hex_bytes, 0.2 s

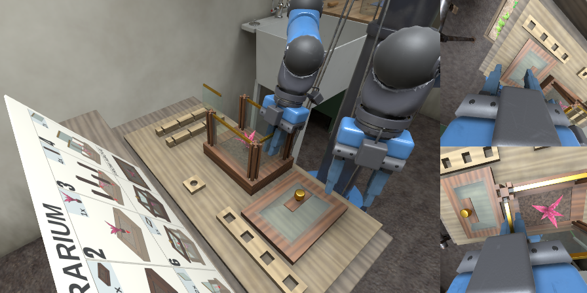R 118 414 456, -20 97 -16, -61 0 79, 9. L 218 351 274, -8 98 -17, -90 0 44, 51. Base. Camera 540, -1 67 75, 100 2 0

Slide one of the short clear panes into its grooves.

7EE80782F800800800FFF80080080080080080074E800800800
